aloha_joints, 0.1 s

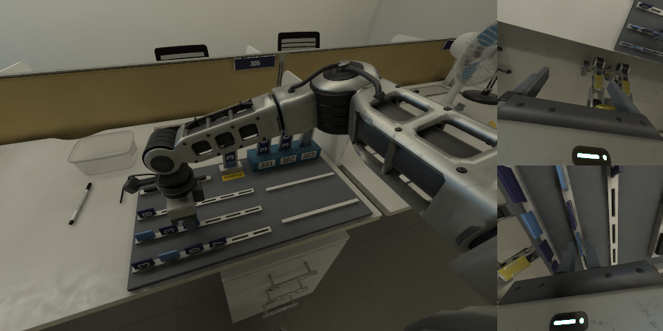R joints 92 8 -107 88 92 -73 -10, 415 25 44, 0 0 -100, 100 0 0, 18. L joints 143 79 -106 125 120 -113 50, 280 320 303, 0 0 -100, 0 -100 0, 110. Torso joints 320. Base. Head -18 42. Camera 120 -26 460, 71 -23 -67, -31 -95 0
[2.492, 1.381, -1.855, 2.180, 2.088, -1.972, 0.881, 1.00, 1.600, 0.133, -1.876, 1.540, 1.610, -1.271, -0.172, 0.16, 0.320, 0.000, 0.000, 0.000, -0.313, 0.734]

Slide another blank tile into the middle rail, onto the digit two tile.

[2.492, 1.381, -1.855, 2.180, 2.088, -1.972, 0.881, 1.00, 1.600, 0.133, -1.876, 1.540, 1.610, -1.271, -0.172, 0.00, 0.320, 0.000, 0.000, 0.000, -0.313, 0.734]
